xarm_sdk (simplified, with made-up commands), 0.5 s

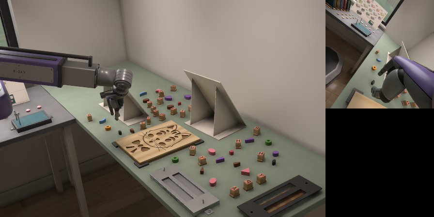R 534 -154 128, -3 5 -100, -1 100 5, 18, tips 15 22 122, 15 72 123, 6 36 87, -9 32 78, -18 32 70. Base. Camera 62 -1724 883, 37 83 -42, 89 -44 -9
arm.set_servo_cartesian([533.6, -153.9, 127.8, 176.9, -1.7, -179.5])
arm.set_gripper_position(163)
arm.move_thumb(15.3, 21.6, 121.9)
arm.move_index(15.5, 72.5, 123.0)
arm.move_middle(6.2, 36.5, 87.0)
arm.move_ring(-8.6, 31.7, 78.1)
arm.move_little(-18.0, 31.9, 70.2)
base.move(0.0, 0.0, 0.0)

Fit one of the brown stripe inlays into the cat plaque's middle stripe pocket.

arm.set_servo_cartesian([568.4, -137.2, 105.5, 178.4, -1.0, -214.3])
arm.set_gripper_position(29)
arm.move_thumb(15.4, 26.9, 121.7)
arm.move_index(15.5, 68.6, 122.9)
arm.move_middle(6.2, 36.5, 86.0)
arm.move_ring(-8.6, 30.7, 78.1)
arm.move_little(-18.0, 31.9, 71.2)
base.move(0.1, 0.2, 0.0)
